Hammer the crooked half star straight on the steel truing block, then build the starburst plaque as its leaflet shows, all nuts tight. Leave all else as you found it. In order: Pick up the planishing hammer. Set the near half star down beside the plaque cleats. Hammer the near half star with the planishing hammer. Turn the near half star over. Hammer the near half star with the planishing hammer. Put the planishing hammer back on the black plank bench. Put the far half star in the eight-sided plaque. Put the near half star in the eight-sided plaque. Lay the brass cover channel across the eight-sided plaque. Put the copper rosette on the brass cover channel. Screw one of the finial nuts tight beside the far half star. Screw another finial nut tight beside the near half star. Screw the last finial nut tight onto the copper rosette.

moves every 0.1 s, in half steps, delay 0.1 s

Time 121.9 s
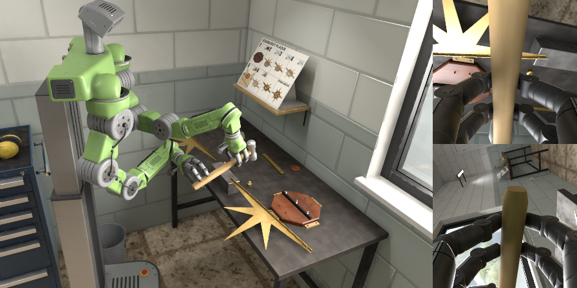C529 R495698545563505423514597518017t518492646i518526646m482523646r482489645e420697525 L530690569525594525440495579000t518509645i518495644m482494644r482504644e453664586

R500436500505502487500i502462483m502468485r502538475e502494506 L477378492516494471500e474456481
R498460501501502493500i502462483m502469485r502538475e502496506 L482416494509496481500t500491496i500515493m500516492r500486493e483470486
Ri502462483m503469486r502539474e502498504 L489460496i500514493r500488494e495486493
R501500502495500504500t499520489i503462483m503470486r502539474 Lt500492497i500513494m500514493r500488494e501492497
Ri503462482m503470485r502539473 Lt500493497i500512494m500513494
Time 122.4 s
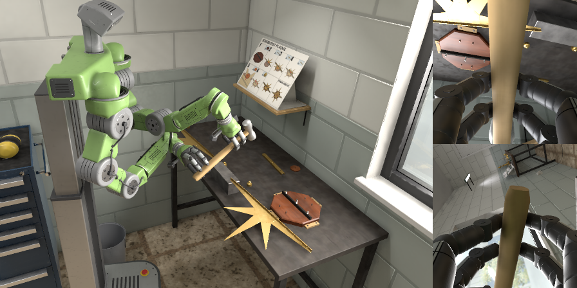C529 R495687544563502423525594523018t518493645i518526646m482521645r482488645e420695525 L527672568538586533437498578000t518509645i518495644m482494645r482504644e448657583

Ri503462482m503470486r502539473 Li500511495r500489494
R496512502495500509500i503462482m503470486r502539473 L492496497t500495498i500508497m500509496r500492496
R497554503489500520500i503462482m503470486r502540473 L476506484501500497500t500498500i500503499m500503499r500497499e487504495
R502610504480498535500i503462482m503470486r503540473 L465514474t500501500i500500499m500500499r500501500e475508493
R503674503473498553500i503461482m503473487r503542472 L470504476i500500498m500499499
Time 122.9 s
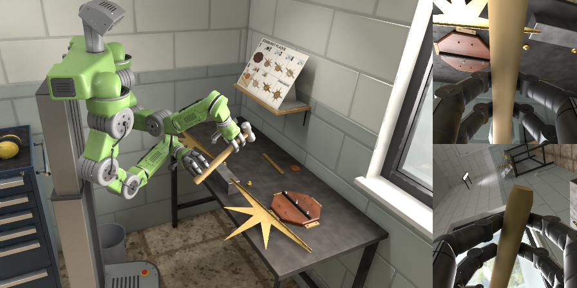C529 R495691545564503423522595522018t518493645i518528646m482520645r482486646e420696525 L527674568538586534437497578001t518510646i518493646m482493645r482505645e447658583

R503706503468496564500t498517491i503457482m503479490r503547470 L486498488496500502500t500499498i500503497m500500499r500501499
R502646499477498549500t498515492i503453480m504487494r503555468 L506526499489498515500t500497497i500509495m500502498r500499498
R502554499491498524500i503449477m504488496r503556467 L521586513481498532500t500503499i500499498m500500497r500501497e539502520
Rt501523487i503466483m503464484r503536472e498498496 L532636523474496546500t500512501i500488501m500489500r500513501e557518532
Ri503464483m503464484r503537473e498496496 L534652524469496550500t500517502i500482502m500483502r500519502e573524534
